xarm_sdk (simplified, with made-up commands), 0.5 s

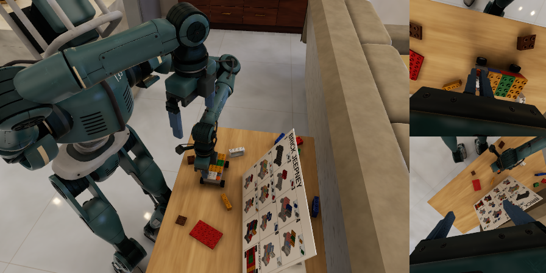R 416 15 505, 0 0 -100, 0 100 0, 110. L 324 171 70, 0 0 -100, -35 94 0, 9. Base. Camera 723 -373 929, -42 58 -70, 83 56 -3
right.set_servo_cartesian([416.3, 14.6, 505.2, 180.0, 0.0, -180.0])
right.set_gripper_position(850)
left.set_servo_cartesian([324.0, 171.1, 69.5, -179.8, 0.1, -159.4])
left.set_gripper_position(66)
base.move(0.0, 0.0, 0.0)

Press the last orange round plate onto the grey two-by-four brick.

right.set_servo_cartesian([416.4, 14.8, 505.3, 180.0, 0.0, -180.0])
left.set_servo_cartesian([324.0, 171.2, 68.5, -179.8, 0.1, -159.3])
left.set_gripper_position(182)
base.move(0.1, 0.0, 0.0)
